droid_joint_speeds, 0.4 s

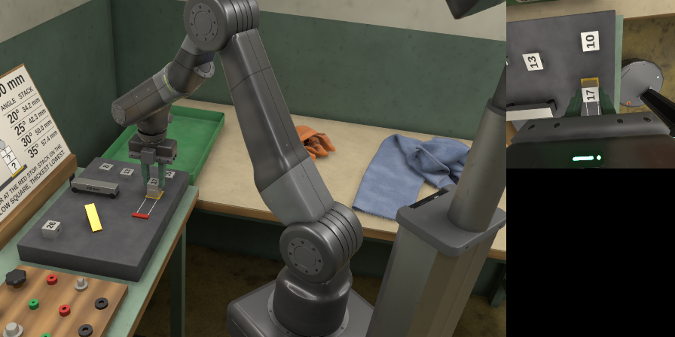R joints -16 43 84 0 52 63, 573 79 41, 0 0 -100, -73 -68 0, 29. Torso joints 498. Base. Camera -383 552 745, 65 -55 -52, -60 -80 8

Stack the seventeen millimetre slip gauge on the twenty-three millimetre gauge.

[0.00, 0.00, 0.00, 0.00, 0.00, 0.00, 0.61, 0.000, 0.000, 0.000, 0.000]
